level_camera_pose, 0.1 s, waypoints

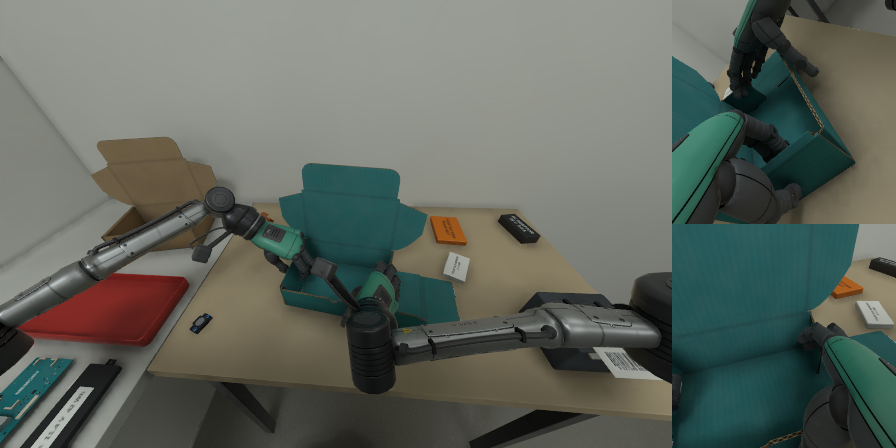R 26 407 278, -38 79 47, 73 -5 68, 96, tips -19 -7 116, 21 129 107, 8 128 109, -12 131 104, -30 124 85. L -103 414 333, 15 99 7, -96 13 23, 16, tips 15 -33 123, 24 -64 125, 6 -64 124, -10 -43 56, -22 -42 51. Base. Head 7 29. Camera 453, -1 63 78, 100 2 0
R506602320462579547573495568096t500500500i500500500m500500500r500500500l500500500 L474603333515599507404513523016t500500500i500500500m500500500r500500500l500500500 B500500500 E500500

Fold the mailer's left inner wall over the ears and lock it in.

R506602320460579546572496569096t501501501i500501500m492509495r507486507l500500499 L474608333512599507403510522002t500497499i500501500m500503499r500501501l500500501 E501500
